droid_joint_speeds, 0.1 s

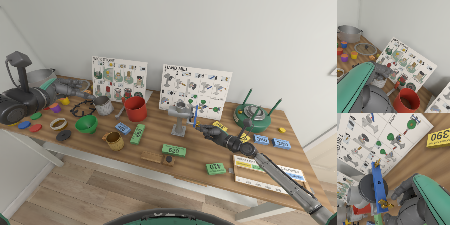R joints -6 41 -20 101 85 -19 64, 468 -147 149, 33 94 -4, 77 -29 -57, 18, tips 15 24 124, 15 70 126, 7 44 74, -10 40 66, -21 39 60. L joints -16 53 20 134 37 -56 94, 468 302 367, 58 -58 -57, -71 -70 -1, 96, tips 15 12 123, 21 -106 124, 4 -106 125, -13 -107 122, -28 -104 102. Torso joints 447. Base. Head 0 46. Camera 81 0 648, 70 0 -72, 0 -100 0

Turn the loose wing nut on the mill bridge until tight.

[-0.01, -0.02, 0.01, 0.00, 0.06, 0.02, -0.10, 0.81, 0.000, 0.000, 0.000, 0.000, 0.000, 0.000, 0.000, 0.000, 0.000, 0.000, 0.000, 0.000, 0.000, 0.000, 0.000, 0.00, 0.00, 0.00, 0.00, 0.00, 0.00, 0.00, 0.00, 0.000, 0.000, 0.000, 0.000, 0.000, 0.000, 0.000, 0.000, 0.000, 0.000, 0.000, 0.000, 0.000, 0.000, 0.000, 0.000, 0.000, 0.000, 0.00, 0.00, 0.00]
